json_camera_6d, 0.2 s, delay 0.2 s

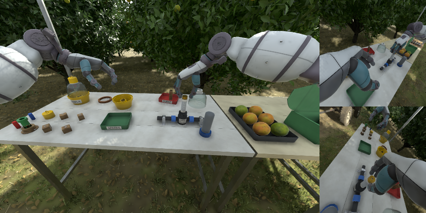R 137 -63 578, 1 85 52, -96 -14 25, 33, tips 21 31 153, 33 85 155, 9 85 155. L -249 -110 510, 58 81 7, -52 43 -74, 60, tips 21 -18 153, 34 -98 154, 9 -98 154. Base. Head -1 30. Camera 422, 0 -86 -51
{"right": {"position": [0.137, -0.063, 0.578], "rotation": [-0.288, 0.504, -0.814, -0.958, -0.141, 0.251], "gripper": 0.033, "thumb": [0.021, 0.031, 0.153], "index": [0.033, 0.085, 0.155], "middle": [0.009, 0.085, 0.155]}, "left": {"position": [-0.249, -0.110, 0.510], "rotation": [0.634, -0.391, -0.667, -0.516, 0.428, -0.742], "gripper": 0.060, "thumb": [0.021, -0.018, 0.153], "index": [0.034, -0.098, 0.154], "middle": [0.009, -0.098, 0.154]}, "base": [0.000, 0.000, 0.000], "head": [-0.025, 0.530]}

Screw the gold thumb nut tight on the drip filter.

{"right": {"position": [0.135, -0.062, 0.580], "rotation": [0.100, 0.505, -0.857, -0.995, 0.055, -0.084], "gripper": 0.018, "thumb": [0.021, 0.041, 0.153], "index": [0.033, 0.079, 0.155], "middle": [0.009, 0.076, 0.155]}, "left": {"position": [-0.249, -0.110, 0.510], "rotation": [0.634, -0.392, -0.667, -0.516, 0.428, -0.742], "gripper": 0.060, "thumb": [0.022, -0.017, 0.153], "index": [0.034, -0.098, 0.154], "middle": [0.009, -0.098, 0.154]}, "base": [0.000, 0.000, 0.000], "head": [-0.022, 0.529]}
